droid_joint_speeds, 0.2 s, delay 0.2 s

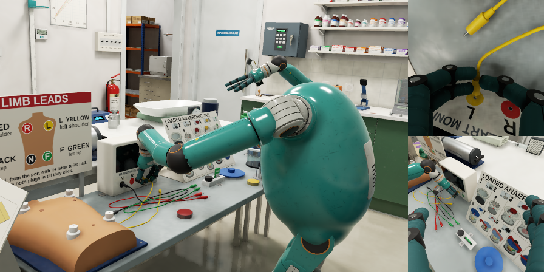R joints 16 87 37 139 -83 62 -66, 388 -236 418, 70 51 -50, 59 -81 0, 126, tips 0 -75 146, 12 74 147, -12 74 147. L joints 63 35 -41 73 66 -76 -61, 590 106 38, 17 -34 -93, 17 94 -31, 4, tips 0 12 130, 12 -7 130, -12 -10 131. Torso joints 469. Base. Camera -239 1319 558, 43 -88 -21, -89 -45 6

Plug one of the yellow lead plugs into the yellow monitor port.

[0.00, 0.00, 0.00, 0.00, 0.00, 0.00, 0.00, 0.00, 0.000, 0.000, 0.000, 0.000, 0.000, 0.000, 0.000, 0.000, 0.000, 0.00, 0.00, 0.00, 0.00, 0.00, 0.00, 0.00, 1.00, 0.000, -0.017, -0.011, 0.000, 0.008, -0.007, 0.000, 0.005, -0.005, 0.000, 0.000, 0.000, 0.00]
